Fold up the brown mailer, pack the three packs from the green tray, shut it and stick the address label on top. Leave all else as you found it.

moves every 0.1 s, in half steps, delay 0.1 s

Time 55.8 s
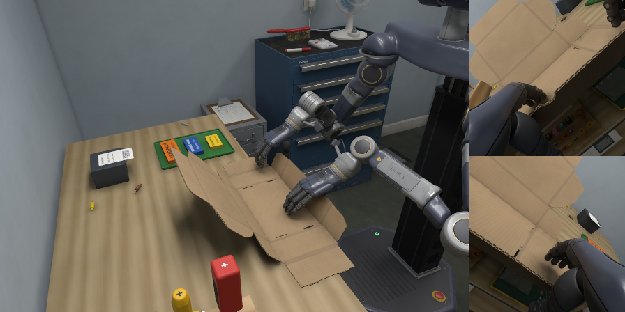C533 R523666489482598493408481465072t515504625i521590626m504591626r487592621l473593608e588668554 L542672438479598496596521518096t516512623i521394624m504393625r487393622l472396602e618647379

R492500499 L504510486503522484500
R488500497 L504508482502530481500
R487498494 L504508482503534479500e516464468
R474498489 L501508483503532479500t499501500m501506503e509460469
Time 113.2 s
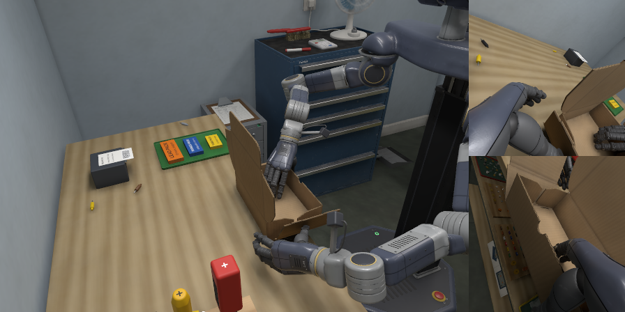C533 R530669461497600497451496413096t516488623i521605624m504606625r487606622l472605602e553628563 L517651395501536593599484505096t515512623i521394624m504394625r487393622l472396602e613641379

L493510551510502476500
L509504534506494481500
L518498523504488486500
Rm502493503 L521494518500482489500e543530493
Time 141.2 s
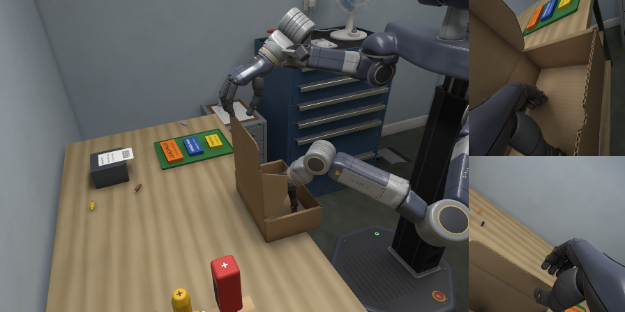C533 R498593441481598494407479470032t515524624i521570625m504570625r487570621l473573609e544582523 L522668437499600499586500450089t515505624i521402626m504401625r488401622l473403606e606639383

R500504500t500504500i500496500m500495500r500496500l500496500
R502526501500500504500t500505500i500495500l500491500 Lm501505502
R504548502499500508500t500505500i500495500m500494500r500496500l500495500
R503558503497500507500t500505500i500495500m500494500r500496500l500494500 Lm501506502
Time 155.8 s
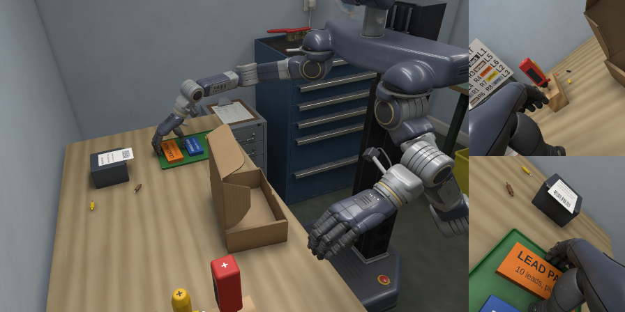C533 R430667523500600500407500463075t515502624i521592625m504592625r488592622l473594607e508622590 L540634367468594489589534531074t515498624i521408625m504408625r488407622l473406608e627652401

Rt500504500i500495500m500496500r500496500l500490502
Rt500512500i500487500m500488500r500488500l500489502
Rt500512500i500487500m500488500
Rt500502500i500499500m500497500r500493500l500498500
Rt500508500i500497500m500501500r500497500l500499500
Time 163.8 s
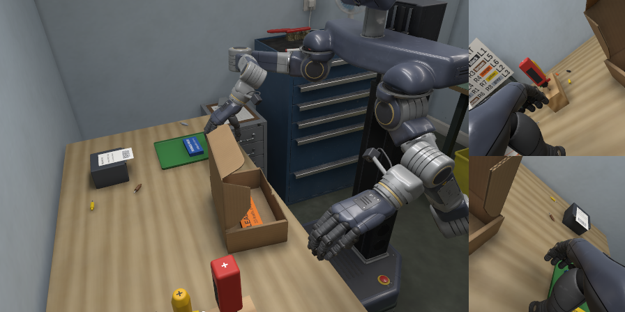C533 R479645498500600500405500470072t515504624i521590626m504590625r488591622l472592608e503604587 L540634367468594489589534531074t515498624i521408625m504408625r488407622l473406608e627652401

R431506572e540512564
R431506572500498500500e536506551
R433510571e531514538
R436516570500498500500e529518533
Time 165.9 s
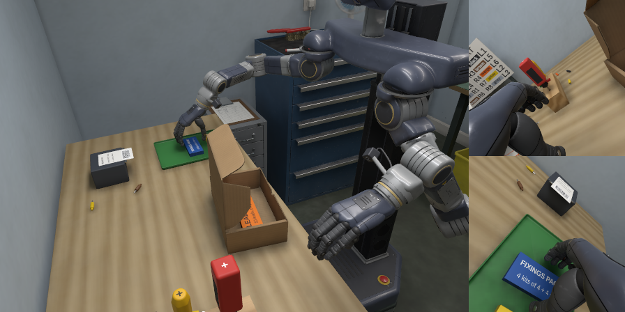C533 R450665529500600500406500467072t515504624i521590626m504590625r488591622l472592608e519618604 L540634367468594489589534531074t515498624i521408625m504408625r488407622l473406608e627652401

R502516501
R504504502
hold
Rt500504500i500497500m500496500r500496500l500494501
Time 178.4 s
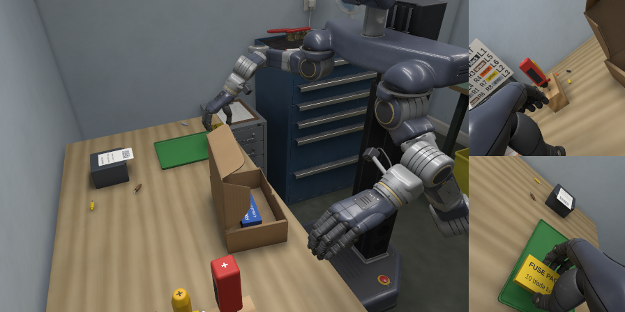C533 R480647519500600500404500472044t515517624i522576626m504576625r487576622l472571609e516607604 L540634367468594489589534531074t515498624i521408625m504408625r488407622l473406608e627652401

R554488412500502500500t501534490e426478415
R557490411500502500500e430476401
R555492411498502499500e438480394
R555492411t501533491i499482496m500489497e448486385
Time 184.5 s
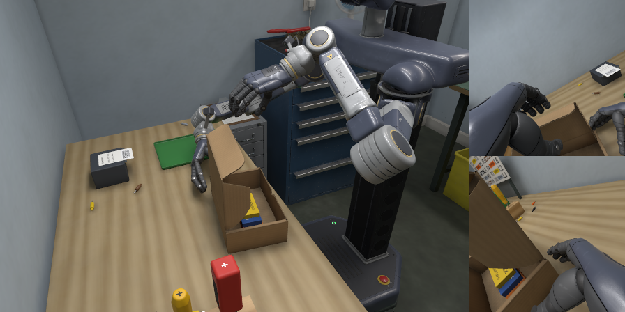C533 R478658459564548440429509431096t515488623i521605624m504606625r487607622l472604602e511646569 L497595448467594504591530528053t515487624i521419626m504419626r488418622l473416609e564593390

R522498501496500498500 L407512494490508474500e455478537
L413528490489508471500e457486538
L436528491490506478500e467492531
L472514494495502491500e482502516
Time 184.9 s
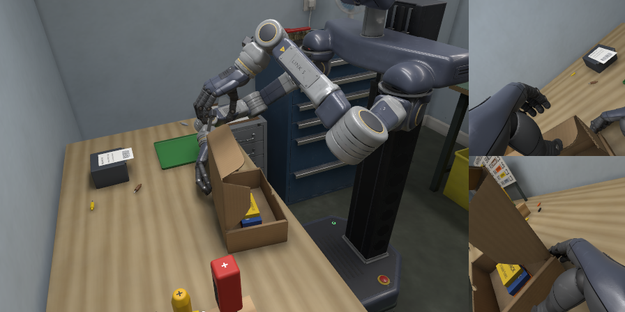C533 R481658459564546439429508430096t515488623i521605624m504606625r487607622l472604602e513647570 L479599447487599498597513521053t515487624i521419626m504419626r488418622l473416609e554588398

L497504497e497506501
hold
hold
R502498501
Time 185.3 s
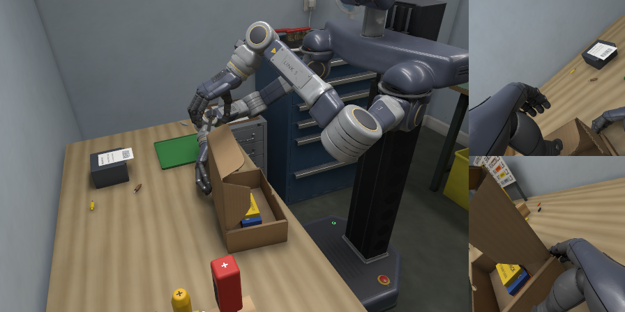C533 R481658459564547439429508430096t515488623i521605624m504606625r487607622l472604602e513647570 L478600446488599497597513521053t515487624i521419626m504419626r488418622l473416609e554588398

L501502498501500498500
L500512500501500492500
L500524500503500484500
L497530501504500482500
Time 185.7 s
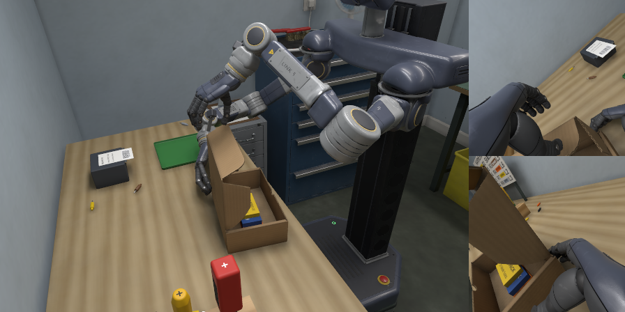C533 R481658459564547439429508430096t515488623i521605624m504606625r487607622l472604602e513647570 L478603446494600499598506521053t515487624i521419626m504419626r488418622l473416609e553589399

L500530500503500484500t500502500i500499500m500498500r500499500l500499500
L512528503
L524528506499500502500t500501500i500500499m500500499r500500499l500500499
L527528503498500510500t500499500i500501500m500501500r500501500l500501500
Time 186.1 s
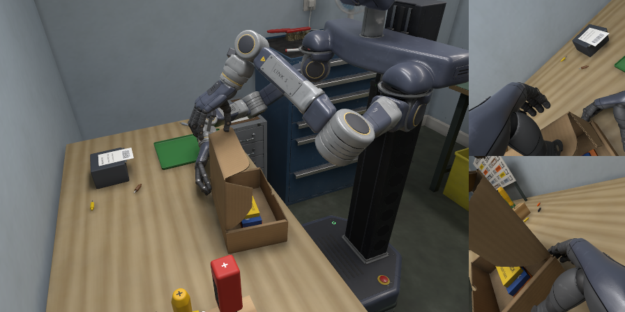C533 R481658459564547439429508430096t515488623i521605624m504606625r487607622l472604602e513647570 L480610447501600500598499521056t515489624i521418625m504417625r488417622l473416609e552592399

L524528504498500514500t500495500i500504500m500504500r500504500l500503500
L522528505497500516500t500494500i500503500m500501500l500503500e520520480
L520528504498500514500t501483498i500509499m500504499r500506500l500506500
L521528503497500516500t502471493i500515497m500508498l500505500
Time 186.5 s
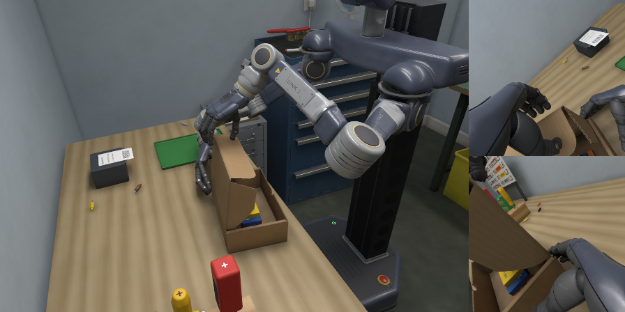C533 R481658459564547439429508430096t515488623i521605624m504606625r487607622l472604602e513647570 L484616448490599498597511521045t515482624i521423625m504420625r488422622l473420609e557597394

L524528504496500518500t502468491i499517497m500510498r500505500l500505500
L528526506495500517500t503471490i499517496m500510498r500504500l500504500
L532526507495498515500t501486495i499511498m500505499l500503500
L534528506496500518500t500496500i500511499m500506500r500508500l500507500
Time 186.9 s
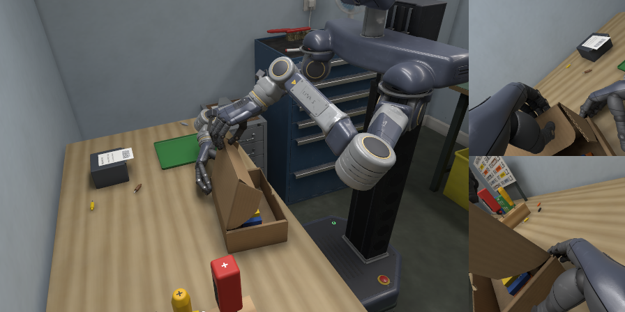C533 R481658459564547439429508430096t515488623i521605624m504606625r487607622l472604602e513647570 L490620449476597494595525521013t516459619i520431623m504430623r488427622l472425609e561602391

L536530507496500520500t500501502i500506500m500503501r500505500l500505500e525524483
L534532506496500520500t500500501i500501500m500500501r500501500l500501500e524520485
L531534505496500520500t500499499i500497500m500496500r500494500l500495500
L529538504494500519500t500500498i500496499m500495499r500493500l500493500
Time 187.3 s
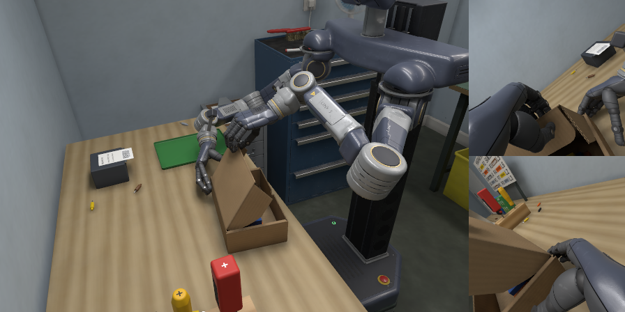C533 R481658459564547439429508430096t515488623i521605624m504606625r487607622l472604602e513647570 L497625450460591491589541520014t516460620i520431624m504430624r488430622l472428609e566607387

L528538506496500520500t500497498i500502499m500501499r500499500l500499500
L526536505496500520500t500499499i500502499m500501499r500501500l500501500
L524536504496500520500t500501501i500501500m500499500r500499500l500499500
L523540503496498520500t501501500e512526499
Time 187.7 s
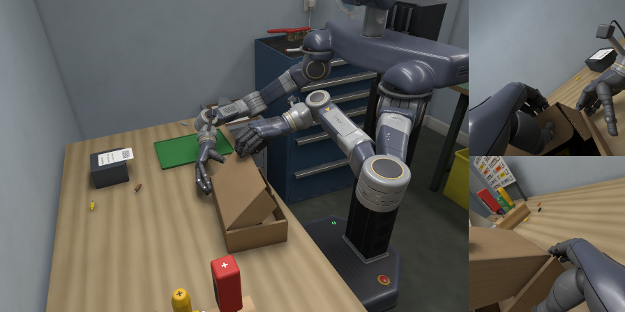C533 R481658459564547439429508430096t515488623i521606624m504606625r487607622l472604602e513647570 L502632452446583488581555518019t516462619i520428624m504427623r488427622l472426609e570614386

L521540503496498520500i500501500
L516538503495500517500
L514540504496500514500t500500501i500501500m500499500r500499500l500499500
L510540502498500510500
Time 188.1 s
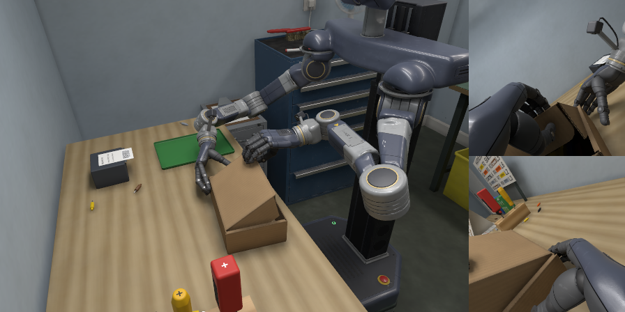C533 R481658459564547439429508431096t515488623i521607623m504607625r487607622l472604602e513647570 L506640453435575486573566516022t516463619i520427624m504426623r488425622l472423609e572620387

Ri501497501 L508536501t500503501i500498500m500497500r500497500l500497500
L513530501501498487500t500514503i500495501m500496501r500497500l500497500e500506500
L517526501504498471500t500518504i500494501e497498501
Ri500496502 L514522502505500465500t499525503i500490501m500495501r500496500l500496500e500498500
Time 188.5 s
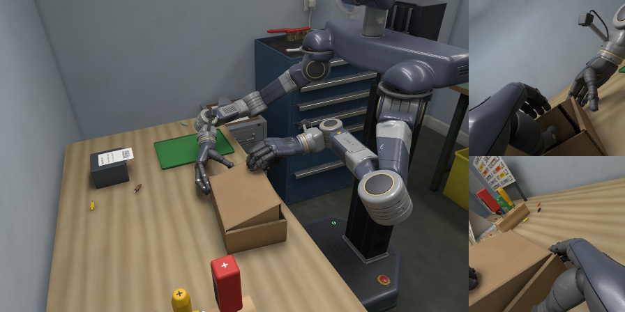C533 R481658459564547439428508431096t515488623i521607623m504607625r487607622l472604602e513647570 L510646453441580487578560518038t516475623i521422625m504422624r488422622l472420609e573622387

L514520502505500463500t499515502m500497501r500498500l500497500e498496499
Ri500495502 L513516501507500464500t499509500i500490500m500494501r500494500l500494500e497494501
L508514501506500466500t500503500i500497500m500494501e496494500
L506512501506500466500t500503500m500491501r500494500l501497500e493492501
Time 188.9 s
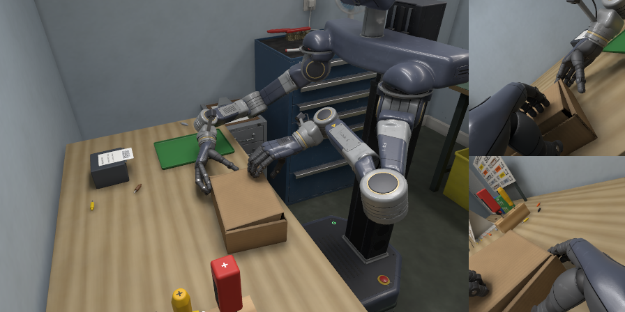C533 R481658459564547439428508431096t515488623i521605625m504607625r487607622l472604602e513647570 L513651454465593492591536520061t515490624i521412625m504415625r487417622l472414609e572621387

L506508501508500466500t500504500i500501500m500492500r500495500l500496500
Ri500498500 L505504502507500468500t500505500i500498500m500491500r500495500l501497500
L505502502507500470500r500496500
Ri500499500 L504502502504500482500l500498499
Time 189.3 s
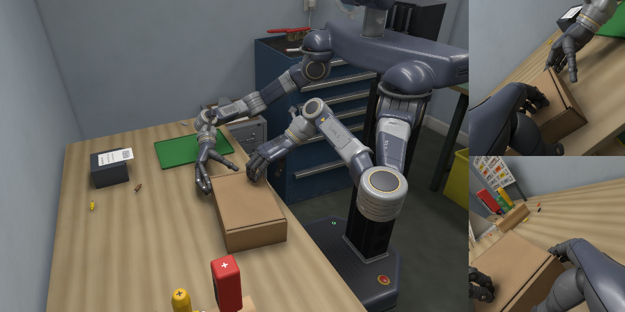C533 R481658459564547439428508431096t515488623i521603625m504607625r487607622l472604602e513647570 L514652454489599497597512521071t515495624i521411625m504406625r487411622l473410609e570620388

hold
Ri500502499 Lm500499500
Lm500500501
R502498501502502501500t500504501i500501500m500496500r500496500l500497502 L501496498t500505500i500496500m500496500r500496500l499493498
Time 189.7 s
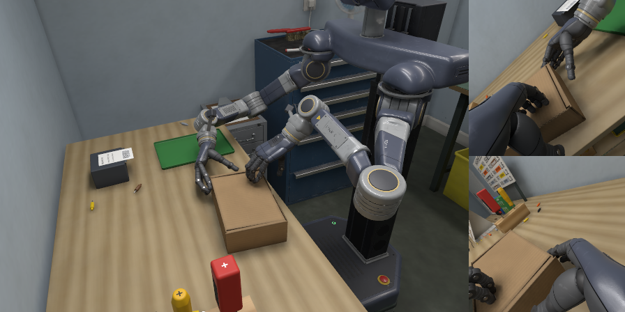C533 R481658459564547439428508431096t515488623i521603625m504607625r487607622l472604602e513647570 L515652454491600498597510521072t515496624i521411625m504406625r487410622l473412609e569619388

R494492508509510509500t500511501m500488500r500488500l500491505 L499468482501502498500t500513500i500487500m500487500r500487500l499487495
R485484515516518518500t500511501 L497440462502506496500t500516499i500484499m500485500r500484500l500488495e535470476
R485478520519522522500t500513501m500488500r500489500l500491504 L500442436502508496500m500492500e565476467
R488476521519524522500t500512500i500501500m500488500r500489500l500491503 L500462417499508497500l499493496e588496465
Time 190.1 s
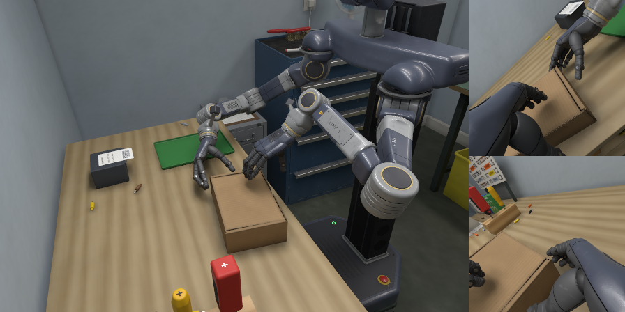C533 R478655462551559438420507440084t515500624i521603625m504594625r487594622l472595607e511642576 L514643446493600499598507518096t515511623i521395624m504392625r487395622l473400605e577615383

R492476523518524523500t500512500m500488500r500489500l500491502 L508476407499508497500e597510473
R495474526518522523500t500511500m500488500r500489500l500486501 L520484406501508498500m500501500e604516483
R500474529519522522500t500511500m500488500r500489500l500487500 L530488408501506498500e605520490
R504474530519522522500t500510500m500488500r500488500l500488500 L535490411499506497500e597520497
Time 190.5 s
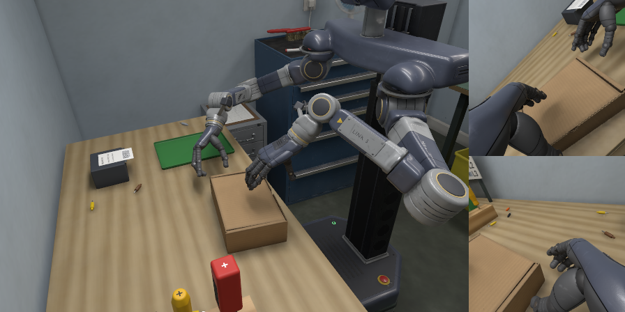C533 R475651467528575440410499456063t515514625i521604625m504579626r487581622l472579609e509634582 L518639425495600499599505512096t515512623i521395624m504393625r487394622l472398604e600618379

R504474530518522523500t500509500m500488500r500488500l500494500 L535490411499508497500e590518505
R501476531518522523500t500509500m500495500r500494500l500495500 L536492409499508497500e578518511
R497476531518522523500t500500499i500497501m500499500r500502500l500505500 L536492409500508496500e567516512
R492478534517522525500t501508498i500489502m500497499r500509500l500508500 L535492411500508496500e553510513
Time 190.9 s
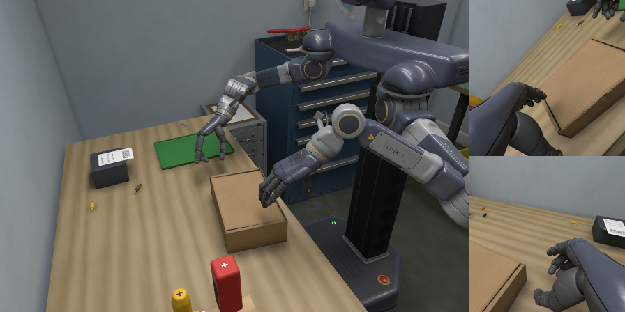C533 R474646475504586449405487471048t515524625i521604625m504570626r487571622l472573609e507628584 L526637405497600500600503506096t515512623i521395624m504393625r487394622l472398604e618622381

R484480532517522525500t500502500i500495501m500497500r500497500l500497500 L535492411499508497500e544506513
R477486531515520524500t500502501i500490500l500496500 L537492411499508497500e535504511
R472488529515520524500t499500501i500493499r500494499l500496500 L537490411500508496500e525502507
R467490529516520527500i500492499r500497499l500497500 L535490417499506497500e520494504
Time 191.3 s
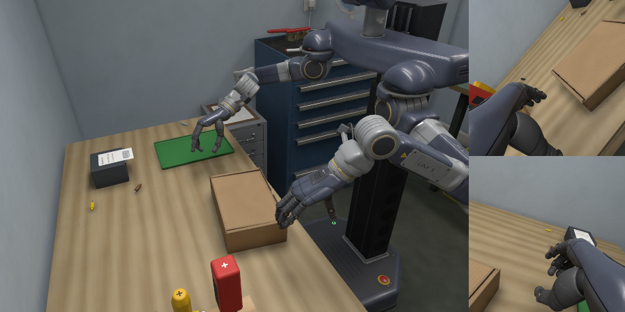C533 R468642482479589460405471484039t515525625i521591626m504567626r487569622l472573609e505623583 L534635385499600500600501500096t515512623i521395624m504393625r487394622l472398604e627623384

R463494529516518529500t500501500i500491500l500497500 L520494450
R456496531516518529500i500490500e492486492 L506498485
R451498531514518528500i500489500e492486492
R451498531513516530500i500490500
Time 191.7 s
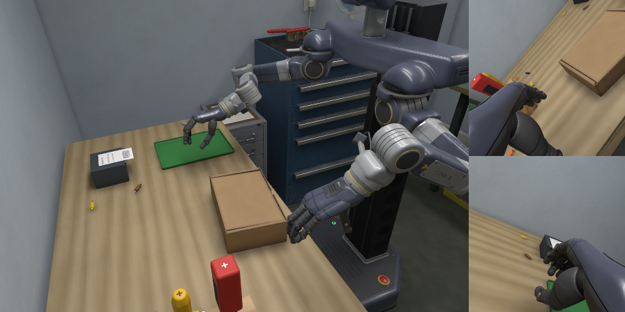C533 R457641489455586475412452493032t515526625i521580626m504567626r487568621l473570609e503620582 L537635378500600500600500499096t515512623i521395624m504393625r487394622l472398604e629623384

R448498534513514530500i500488500
R445498535511510529500t501513497i500494499m500497499
R443498536508508527500t500500499i500496500m500501500e507500514
R441500535508504527500t500498500i500497500m500501500e507498514
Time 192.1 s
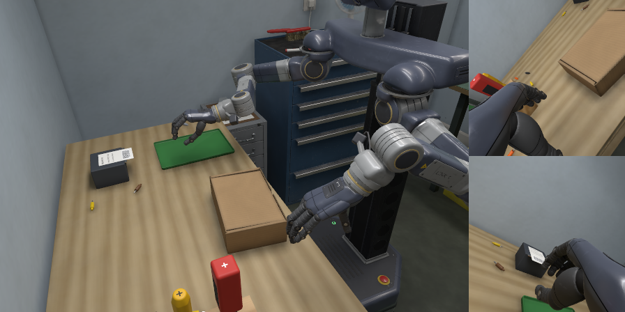C533 R444640496436575487424435495020t516533623i521570625m504566625r487568621l473570609e504621583 L537635378500600500600500499096t515512623i521395624m504393625r487394622l472398604e629623384

R440504532506500527500e511506516
R439508530502498525500e511512514
R437514523500494524500e509516509
R436524511499490522500e506520501
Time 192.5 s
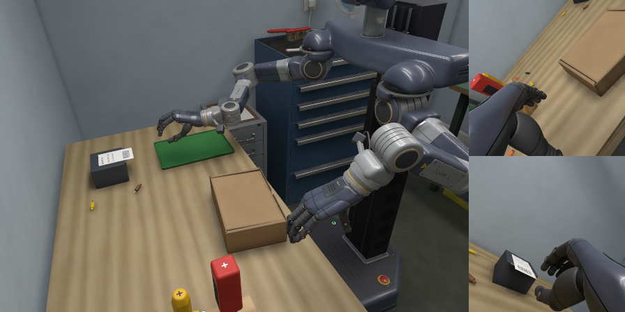C533 R429642502422562487439421492026t515527624i521567626m504567625r487568621l473570609e506622586 L537635378500600500600500499096t515512623i521395624m504393625r487394622l472398604e629623384

R437532503498484519500e505524493 L502498501
R440534497498480519500e503526488
R443538495496478518500e500528480
R449536493495478515500e496524474
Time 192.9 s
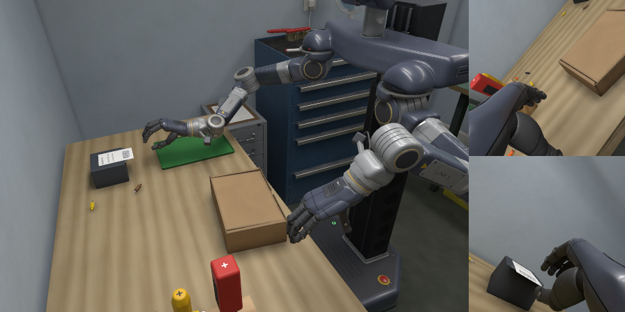C533 R415649501417550476452413485026t515527624i521567626m504567625r487568621l473570609e507628584 L537635378500600500600500499096t515512623i521395624m504393625r487394622l472398604e629623384

R469522495497486507500
R492506499
R502498501
hold
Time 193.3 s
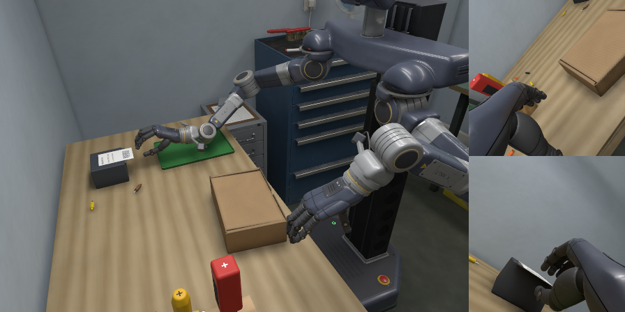C533 R411652500417547470456412484026t515527624i521567626m504567625r487568621l473570609e507629582 L537635378500600500600500499096t515512623i521395624m504393625r487394622l472398604e629623384

hold
hold
R485500495499498502500
R467500490
R462502487500498500500
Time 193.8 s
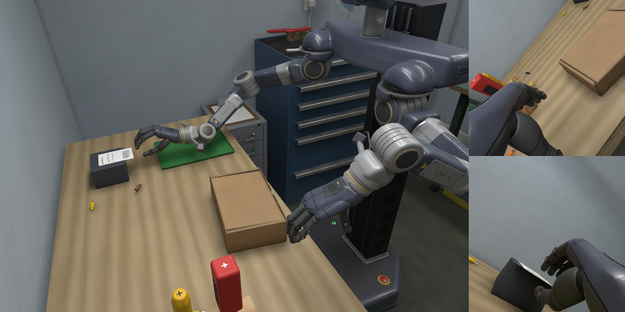C533 R408653499417547469456412484026t515527624i521567626m504567625r487568621l473570609e505629579 L537635378500600500600500499096t515512623i521395624m504393625r487394622l472398604e629623384

R465502489
R480500496
hold
hold
